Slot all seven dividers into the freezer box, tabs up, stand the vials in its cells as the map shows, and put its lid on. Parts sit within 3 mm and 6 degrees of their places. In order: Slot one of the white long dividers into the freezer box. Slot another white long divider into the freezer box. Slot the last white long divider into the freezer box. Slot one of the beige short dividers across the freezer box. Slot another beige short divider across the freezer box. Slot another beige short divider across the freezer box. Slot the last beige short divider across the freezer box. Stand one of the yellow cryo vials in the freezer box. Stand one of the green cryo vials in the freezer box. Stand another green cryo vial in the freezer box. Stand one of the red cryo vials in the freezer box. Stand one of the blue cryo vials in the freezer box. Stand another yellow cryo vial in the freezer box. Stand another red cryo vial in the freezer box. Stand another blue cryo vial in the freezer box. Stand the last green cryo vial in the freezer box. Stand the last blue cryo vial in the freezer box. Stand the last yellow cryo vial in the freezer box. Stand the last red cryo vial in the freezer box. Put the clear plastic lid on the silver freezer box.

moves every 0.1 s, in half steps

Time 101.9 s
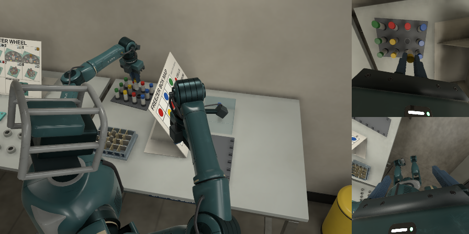C543 R503669398500600500548500412110e515650333 L445745584508599514583501445019e390698521

L492506394497516501500
L491508387497518501500
L490508384498518499500
L490508384497520501500
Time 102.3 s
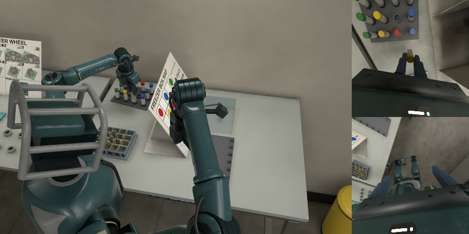C543 R503669398500600500548500412110e515650333 L443746561509599512576501435019e373698516

L492508385497520501500
L493508384497518501500
L493508384498518499500
L491506383498518499500
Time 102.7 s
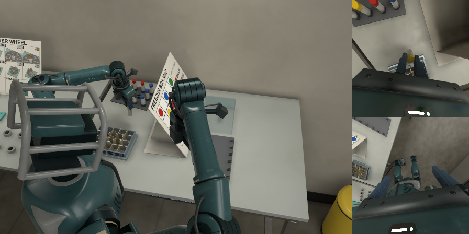C543 R503669398500600500548500412110e515650333 L441748536511599511566501425019e362697512

L492506385499518502500
L491508387499520502500
L493508397497518501500e486502493
L494506411497514501500e492506498
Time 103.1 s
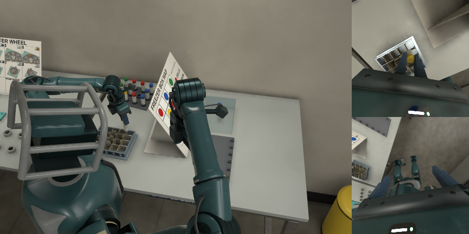C543 R503669398500600500548500412110e515650333 L439749513511599510556502417019e357696508

L497504436498510499500
L499502459498508499500
L498502478
hold
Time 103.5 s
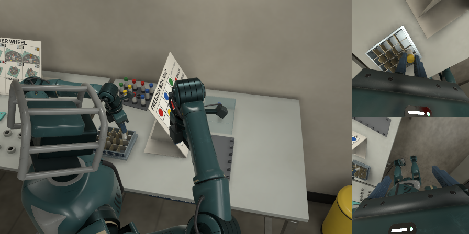C543 R503669398500600500548500412110e515650333 L438749503512599508551501414019e357696508

L500500500
hold
hold
L499518497
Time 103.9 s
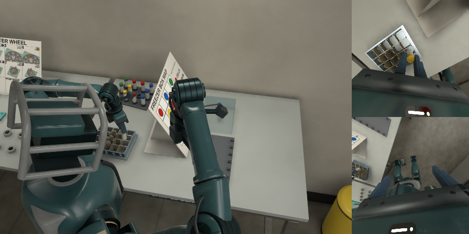C543 R503669398500600500548500412110e515650333 L438749503512599508551501414019e357696508

L496540495498500499500
L496556495
L496558498
L500544500
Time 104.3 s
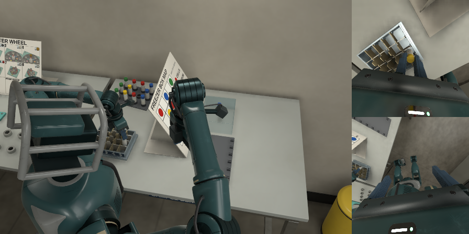C543 R503669398500600500548500412110e515650333 L438759502513599507551499414019e357696508

L500528500
L500512500
L500504500500500500515
L500502500500500500508
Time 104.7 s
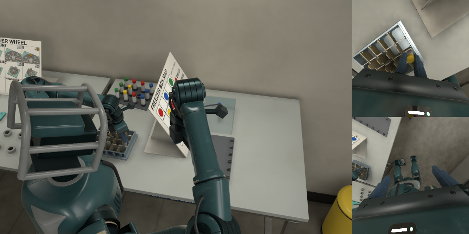C543 R503669398500600500548500412110e515650333 L438763502513599507551499414023e357696508

hold
hold
hold
hold
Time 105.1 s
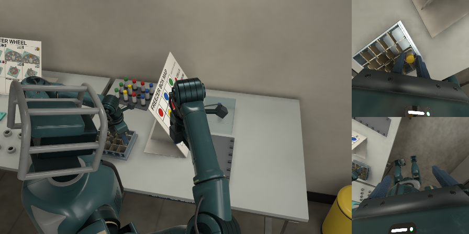C543 R503669398500600500548500412110e515650333 L438763502513599507551499414027e357696508

hold
hold
L500480500
L499462502
L497450510
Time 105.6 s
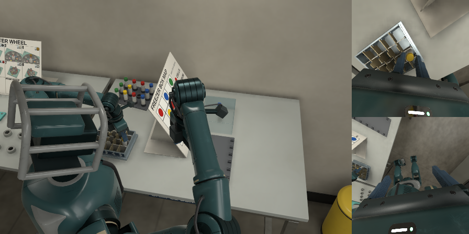C543 R503669398500600500548500412110e515650333 L438759502513599507551499414027e356696508

L496452525500498500504
L493468553501496498500
L489490578502494496500
L485502594502492496500e485504490
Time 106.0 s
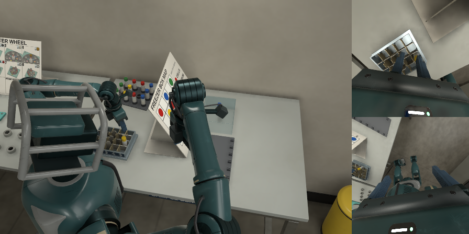C543 R503669398500600500548500412110e515650333 L436752512514599508553499415031e353695506

L482504604502492496500
L484504604502492496500
L483506606504492497500
L486506605504492497500
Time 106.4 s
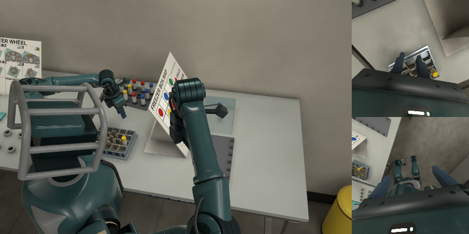C543 R503669398500600500548500412110e515650333 L433753535516598510558499419031e353696505

L484506604504492497504
L484506604505492496500
L485504607505492496500
L485504607504492497500
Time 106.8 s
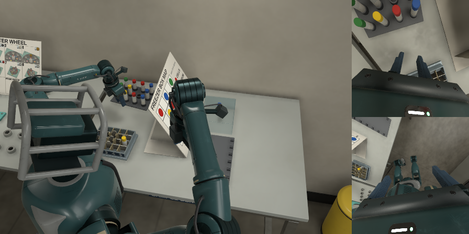C543 R503669398501600500548500412110e515650333 L429755557517598513563499422035e357696508

L486506605505492498500
L486506605505492498500
L485506607505492496500
L486504605505492496500
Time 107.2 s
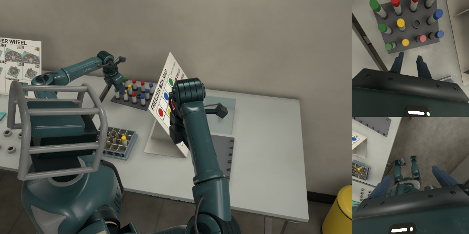C543 R503669398501600500548500412110e515650333 L426756580519597516567500426035e367698514

L488504602505492498504
L490504589505494498500e576508528
L493504575504494497500e578504523
L496502552503496499497
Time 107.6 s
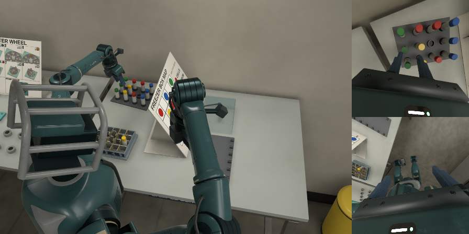C543 R503669398501600500548500412110e515649332 L423757599520596519571500429039e383700519

L498502530503498499500
L500500513
hold
hold
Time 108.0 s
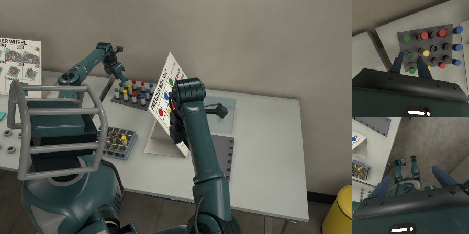C543 R503669398500600500548500412110e515650333 L423757603520596520571500430036e389700521

hold
hold
L500512500499500502500
L500524500
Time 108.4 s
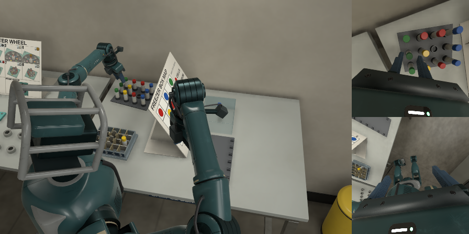C543 R503669398500600500548500412110e515650333 L423758603519596521572501430036e389701521

L500532500499500502500
L499532502
L500524500
L501516498
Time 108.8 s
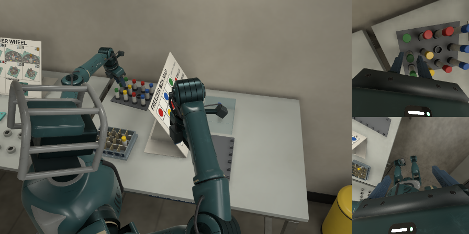C543 R503669398500600500548500412110e515650333 L423764603519596520571501430036e391703521

hold
hold
hold
L500500500500500500477
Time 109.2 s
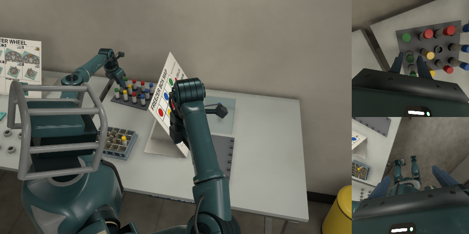C543 R503669398500600500548500412110e515650333 L423765603519596520572501430036e391703521

hold
hold
hold
hold
hold
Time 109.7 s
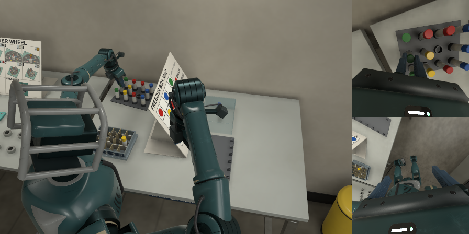C543 R503669398500600500548500412110e515650333 L423765603519596520572501430019e391703521

L500490500
L500472500
L500446500
L499424497
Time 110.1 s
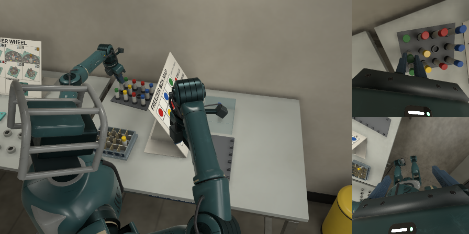C543 R503669398500600500548500412110e515650333 L423757603519596520571501430019e390701521

L498424490500504500500
L498442478500512500500
L494468463500522500500
L493488449498530499500
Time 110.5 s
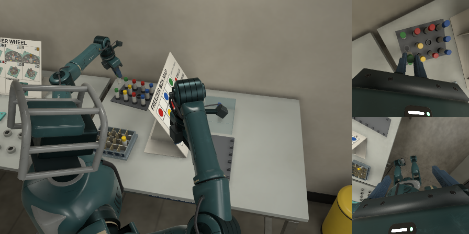C543 R503669398500600500548500412110e515650333 L422746598520596519563502423019e382698519

L490498441498534499500
L490502436498536499500
L489502434498538499500
L490502432498538499500
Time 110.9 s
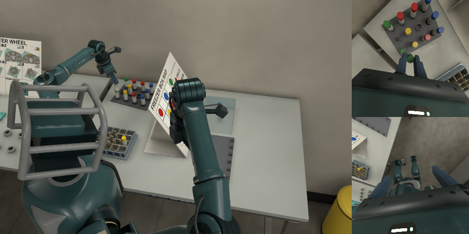C543 R503669398500600500548500412110e515650333 L420746584525596512541501409019e368697514

L489502434498538499500
L489502434500538500500
L489502434498538499500
L489502434498538499500
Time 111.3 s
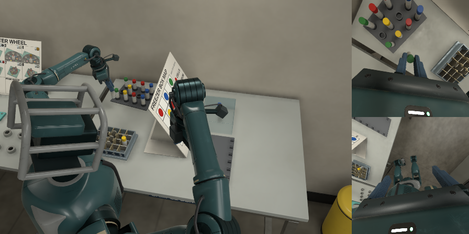C543 R503669398500600500548500412110e515650333 L417746570527596505514501401019e357697508

L489502434498536499500e462504474
L489502434498536499500e464506474
L488500433498538499500e466504474
L487500435500538500500e468502474
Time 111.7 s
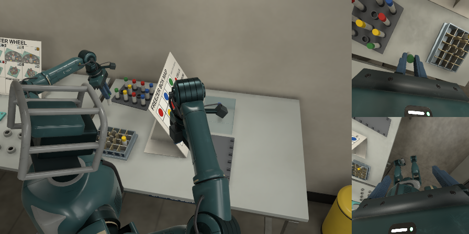C543 R503669398500600500548500412110e515650333 L415747556528596497487501401019e349697503

L488502435500538500500
L488502435498536499500
L487500435498536499500
L488500433498538499500
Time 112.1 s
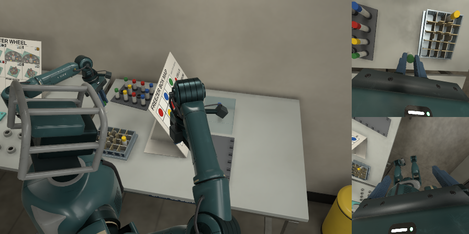C543 R503669398500600500548500412110e515650333 L412747542526596490461501408019e343697497

L488500433500538500500
L487502435499538502500
L486500436497536501500e480504478
L487500435498536499500e482508475
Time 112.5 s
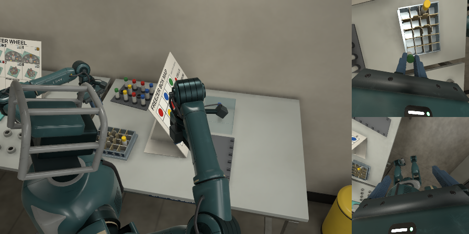C543 R503669398500600500548500412110e515650333 L410747528522596483437500422019e339697491

L487502435498538499500e482506475
L487502435500538500500e483502476
L488500440500534500500e485502477
L490500450498528499500
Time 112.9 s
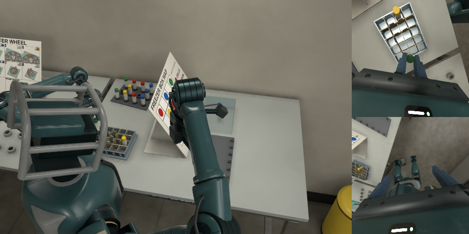C543 R503669398500600500548500412110e515650333 L407747514517596478419501441019e335698486

L493500462498522499500
L495502475499514502500
L497500485499508502500
hold
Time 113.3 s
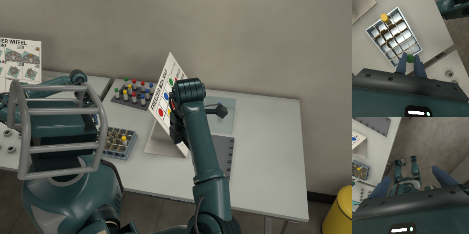C543 R503669398500600500548500412110e515650333 L406747509514596476414500449019e334698484

hold
hold
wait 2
L500514500502500501500
L500530500504500502500
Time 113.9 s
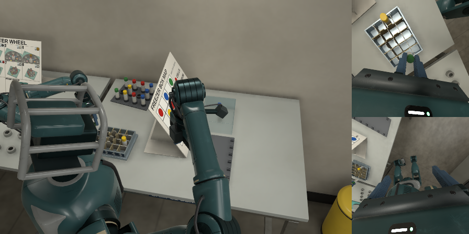C543 R503669398500600500548500412110e515650332 L406749509514596477414500449019e334698484

L499546502
L499554502
L499550502e499504502
L500542500e499506502
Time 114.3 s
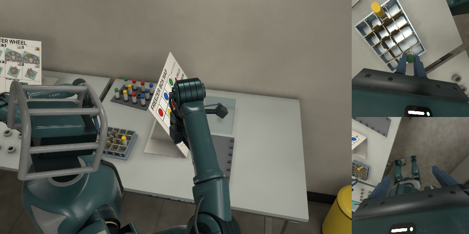C543 R503669398500600500548500412110e515650333 L406760510514596477414500449019e334698484

L500528500e499502502
L500518500
hold
L500504500500500500514
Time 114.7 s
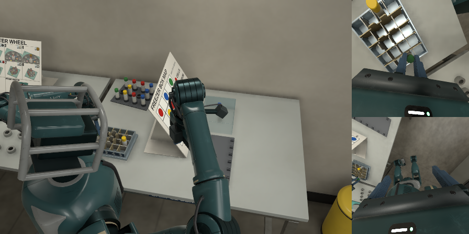C543 R503669398500600500548500412110e515650333 L406763510514596477414500449019e334698484

L500502500500500500508
hold
hold
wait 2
L500482500
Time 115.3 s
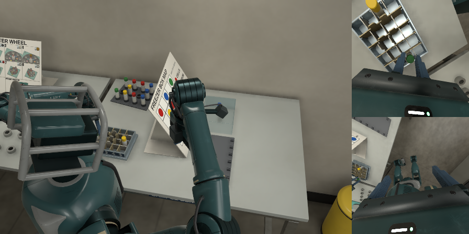C543 R503669398500600500548500412110e515650333 L406763510514596477414500449027e334698484

L499462502
L501450512502496501500
L504452527504494502505e505504512
L509470556505490503500e518504530
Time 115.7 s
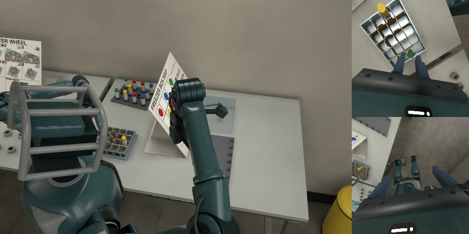C543 R503669398500600500548500412110e515650333 L406754512514597479415500447029e334698485

L513490583508486506500e530500547
L517504601512482508500e539498554
L518508609512480508500e546498555
L516508612513480509500e550498555
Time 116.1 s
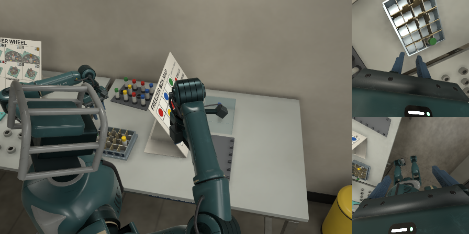C543 R503669398500600500548500412110e515650333 L409753532511599487422500437032e342698495

L514508611512480511500e555498555
L514508611512478511500e560500554
L515508609511478510505
L514508611511480513500
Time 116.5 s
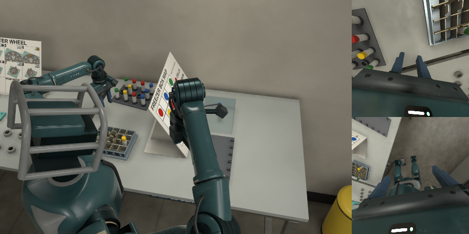C543 R503669398501600500548500412110e515650333 L413755555505600496433500426037e355698507

L514506611511480513500
L515506609511480513500
L515506607510480512500
L512506594508482511500
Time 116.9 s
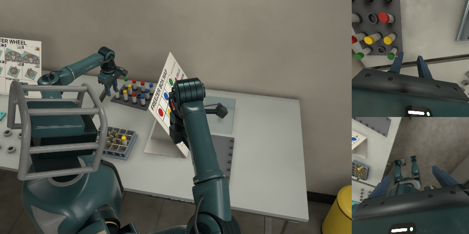C543 R503669398501600500548500412110e515650333 L416756579496600502444499417037e374698517

L510506577509486509503
L507504556508490506500
L505502534504494505497
L501500516
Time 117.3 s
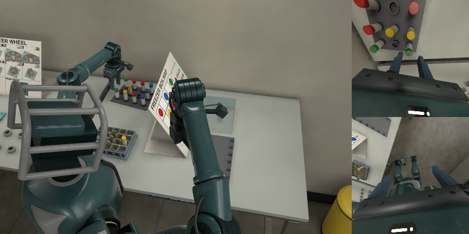C543 R503669398501600500548500412110e515650333 L417757591491599505451500413036e389700521

hold
hold
hold
hold
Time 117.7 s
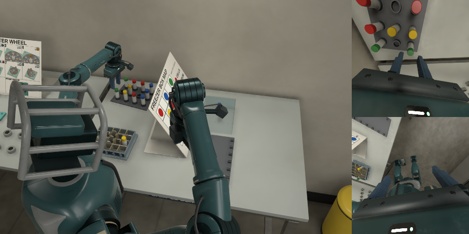C543 R503669398500600500548500412110e515650333 L417757591491599505451500413036e390700521

L499510502
L499522502502500501500
L500532500
L500532500
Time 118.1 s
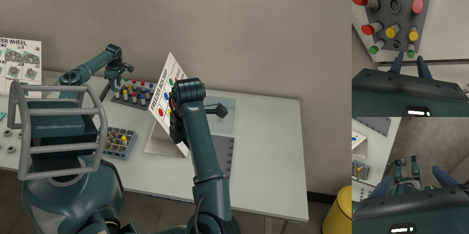C543 R503669398500600500548500412110e515650333 L417761592490599506451501413036e390701521

L499524502
L499516502
L500508500
hold
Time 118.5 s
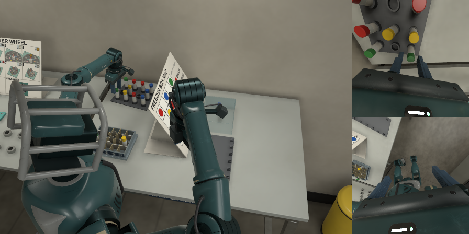C543 R503669398500600500548500412110e515650333 L417765592490599506451500413036e391702521

hold
L500500500500500500477
hold
hold
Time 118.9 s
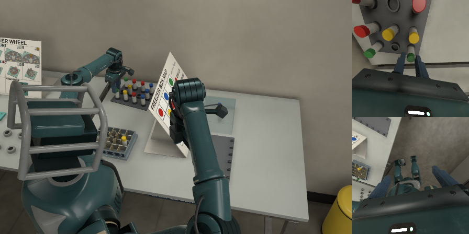C543 R503669398500600500548500412110e515650333 L417765592490599506451500413021e391702521

hold
hold
hold
L500490500500500500494
L500472500
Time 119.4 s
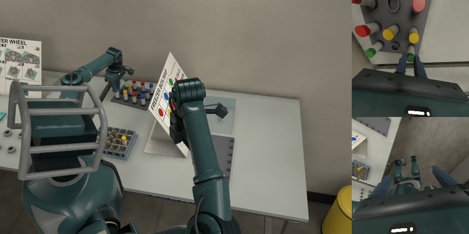C543 R503669398500600500548500412110e515650333 L417763592490599506451500413019e390702521

L500454491500498500500
L500444478500494500500
L500450453500484500500
L500470426500476500500
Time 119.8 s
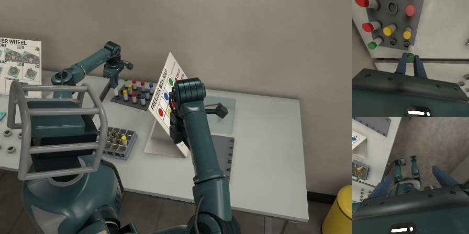C543 R503669398500600500548500412110e515650333 L417753585490599506458501409019e383699520

L501486403498470499500
L501494394498466499500
L502494391498464499500
L503496389497464501500
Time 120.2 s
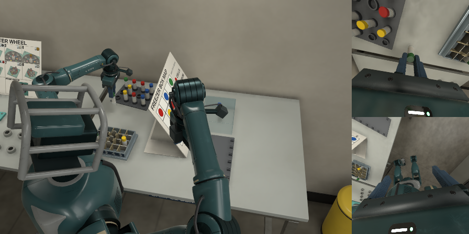C543 R503669398500600500548500412110e515650333 L418751563490599504481502402019e366698514

L503496389497464501500
Re501500498 L502496391498464499500e455504474
L502494391498464499500
L502494391498464499500
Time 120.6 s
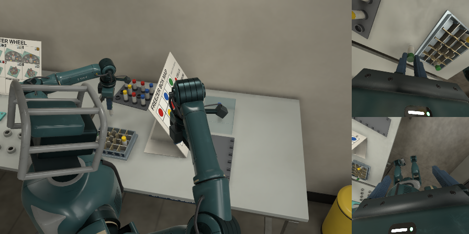C543 R503669398500600500548500412110e515650333 L418750540490599501507502400019e356698508

L502496391497464501500
L503496389498464499500
L504496392498464499500
L503496389498464499500
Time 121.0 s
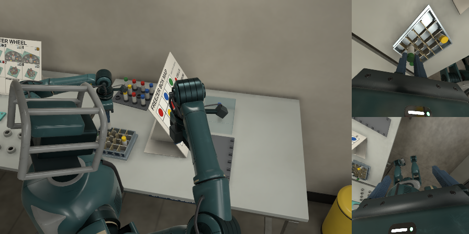C543 R503669398500600500548500412110e515650333 L419749517491600499533502405019e350698503

L503494398498468499500e489504490
L502496413498472499500e494506495
L504498437497478501500e499504497
L503498459497486501500e502502501
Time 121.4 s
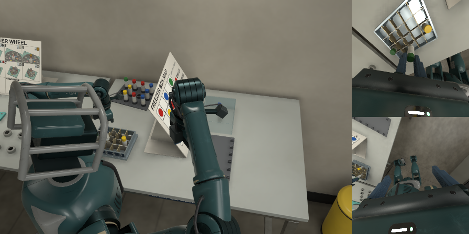C543 R503669398500600500548500412110e515650333 L419748500491600496549501413019e349698502

L501498476498492499500
L500500491500496500500
hold
hold
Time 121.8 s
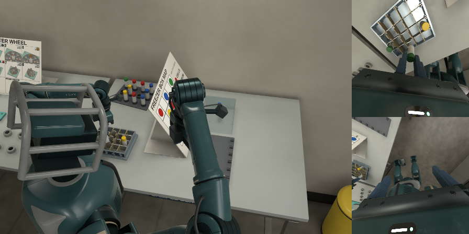C543 R503669398500600500548500412110e515650333 L419748498492600496552501414019e349698502

L500500500
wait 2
L498522499
L496544498497502501500
L497560501
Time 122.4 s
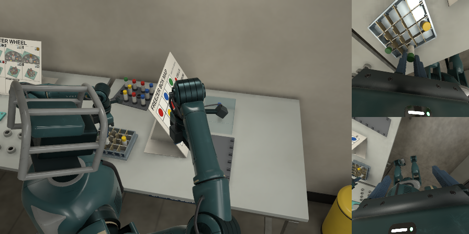C543 R503669398500600500548500412110e515650333 L419752498491599495551500414019e348698502

L499562502
L500550500
L500530500
L500514500
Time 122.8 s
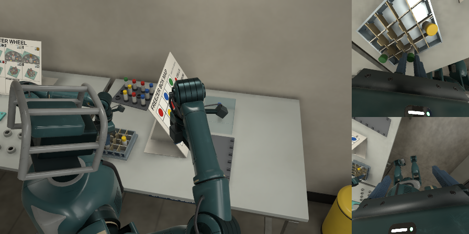C543 R503669398500600500548500412110e515650333 L419763498491599494551500414019e349697502

L500504500500500500515
L500502500500500500508
hold
hold
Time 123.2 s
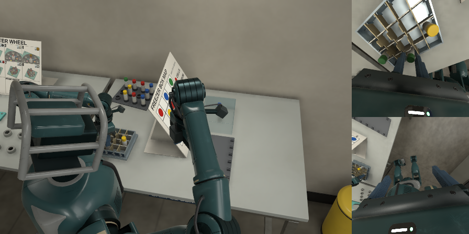C543 R503669398500600500548500412110e515650333 L419763498491599495551500414027e349697502

hold
hold
L500478500
L502458501
L504448513501504498500
